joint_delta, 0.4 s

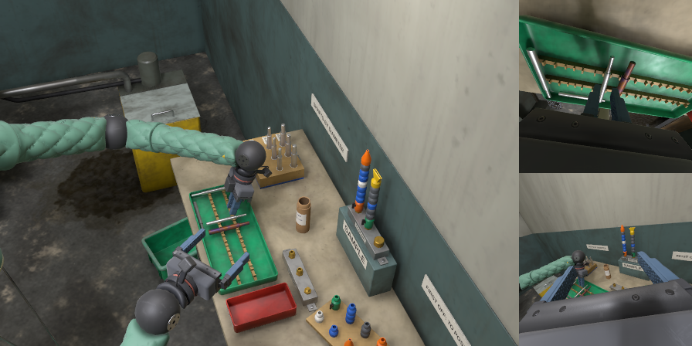R joints 40 30 -26 122 -119 48 -1, 768 -46 422, 57 82 -7, 82 -57 2, 110. L joints 45 46 -41 91 -104 113 50, 761 379 71, -30 -13 -94, 28 -96 4, 19. Torso joints 677. Base. Camera 861 -853 1459, -1 71 -71, 100 -1 -2

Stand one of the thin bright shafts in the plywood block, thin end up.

L502507483502507484502500 B500500500
